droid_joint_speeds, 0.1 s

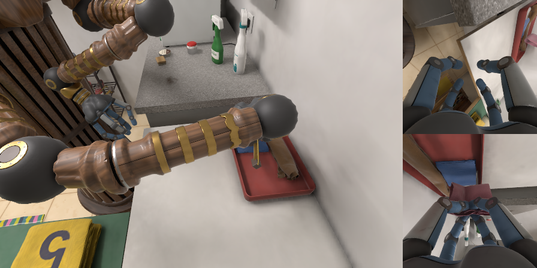R joints 24 85 -84 62 123 -78 -118, 804 19 974, -20 65 -74, -83 28 48, 6, tips 0 -13 176, 11 -5 175, -1 12 175, -12 3 174. L joints -17 100 -116 145 66 -108 33, 339 -52 883, 66 6 -75, 47 75 47, 54, tips 0 37 179, 37 0 178, 0 -37 179, -37 0 178. Torso joints 231. Base. Camera 834 -444 1419, -26 62 -74, 94 33 -5

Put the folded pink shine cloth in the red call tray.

[0.39, 0.06, -0.15, 0.64, 0.08, 0.20, 0.18, 1.00, 0.000, 0.000, 0.000, 0.000, 0.000, 0.000, 0.000, 0.000, 0.000, 0.000, 0.000, 0.000, 0.01, 0.01, 0.01, 0.01, 0.01, 0.00, 0.00, 0.72, 0.000, 0.000, 0.000, 0.000, 0.000, 0.000, 0.000, 0.000, 0.000, 0.000, 0.000, 0.000, -0.006, 0.000, 0.000, 0.00]
